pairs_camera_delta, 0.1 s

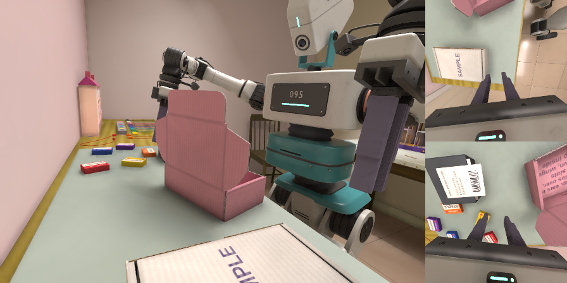R -186 -15 728, -26 95 16, 20 22 -95, 46. L 207 53 289, -20 97 11, 80 10 59, 32. Base. Camera 1072, 6 -98 -21

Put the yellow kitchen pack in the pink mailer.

R: position x=-21 y=+1 z=+9 rotation rx=-0.2 ry=+3.9 rz=+0.8 grip=+24 | L: position x=+0 y=+0 z=+0 | base forward=+0 left=+0 turn_left=+0.0
